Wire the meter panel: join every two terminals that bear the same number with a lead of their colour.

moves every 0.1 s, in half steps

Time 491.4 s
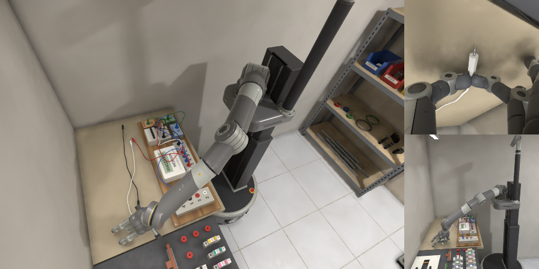C550 R457768335461590519432486428000t500489659i530596676m500507661r470595676e548656380

Rt500510491i500506497m500481485r500508496
R500504502t500497497i500511494m500500495r500520489
Rt500487500i500520489m500514499r500520488
Rt500486501i500522485m500516500r500516489
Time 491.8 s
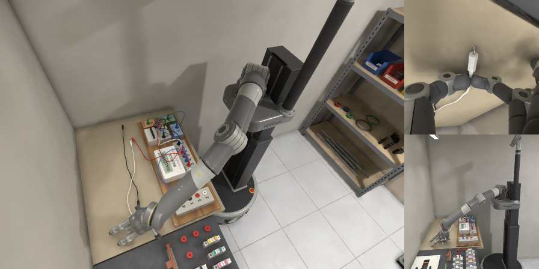C550 R457768336461590520432487428002t500485657i530608669m500510658r470611667e548657380

Rt500488501i500516488m500514502r500513489
Rt500495500i500509492m500506500
hold
Rr500502499
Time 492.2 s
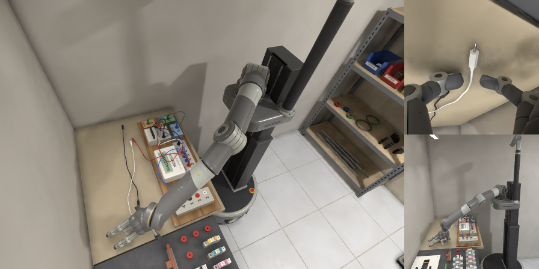C550 R457768336461590521432488428025t500475658i530624657m500523660r470624657e547658380

hold
hold
hold
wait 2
R500498500
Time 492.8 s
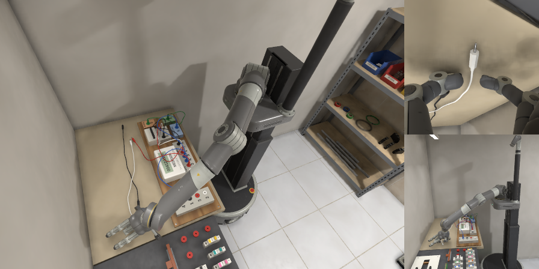C550 R457768336461590521432488428025t500475658i530625657m500523660r470624657e547658380

R500488500
R500476500
R500470500
R500474502
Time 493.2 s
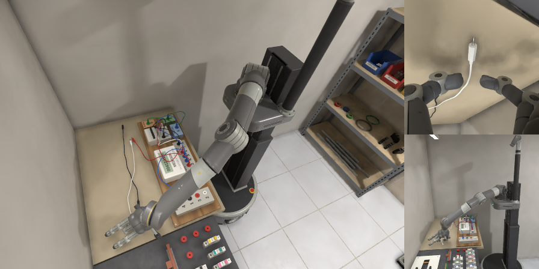C550 R457764336461590521432487428025t500475658i530625657m500523660r470624657e548654380

R500484500
hold
hold
hold
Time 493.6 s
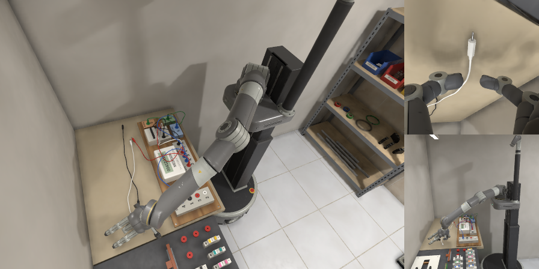C550 R457762336461590521432488428025t500475658i530625657m500523660r470624657e549652379

R500482502496506499500
R500464502490518496500
R502458500483536493500
R500462502475554492500
